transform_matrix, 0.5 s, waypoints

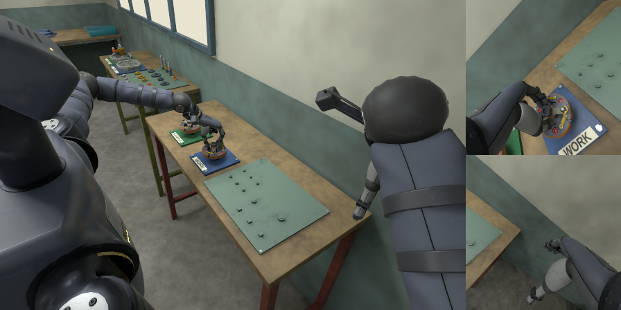R 505 -275 356, 0 0 -100, 100 0 0, 96, tips 15 -12 123, 21 106 124, 4 106 125, -13 107 122, -28 104 102. L 552 387 84, 2 0 -100, -98 18 -2, 30, tips 15 -24 125, 24 -70 126, 6 -69 125, -10 -41 65, -21 -39 60. Base. Camera 130 -389 672, 45 67 -60, 83 -56 0
right matrix: -0.003 1.000 -0.004 0.505 1.000 0.003 -0.001 -0.275 -0.001 -0.004 -1.000 0.356; gripper: 0.096; thumb: 0.015 -0.012 0.123; index: 0.021 0.106 0.124; middle: 0.004 0.106 0.125; ring: -0.013 0.107 0.122; little: -0.028 0.104 0.102
left matrix: -0.183 -0.983 0.017 0.552 -0.983 0.183 -0.005 0.387 0.001 -0.018 -1.000 0.084; gripper: 0.030; thumb: 0.015 -0.024 0.125; index: 0.024 -0.070 0.126; middle: 0.006 -0.069 0.125; ring: -0.010 -0.041 0.065; little: -0.021 -0.039 0.060
base: 0.000 0.000 0.000

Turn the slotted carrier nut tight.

right matrix: -0.003 1.000 -0.004 0.506 1.000 0.003 -0.001 -0.275 -0.001 -0.004 -1.000 0.356
left matrix: 0.606 -0.795 0.014 0.553 -0.795 -0.606 0.016 0.387 -0.004 -0.021 -1.000 0.084; little: -0.021 -0.039 0.059
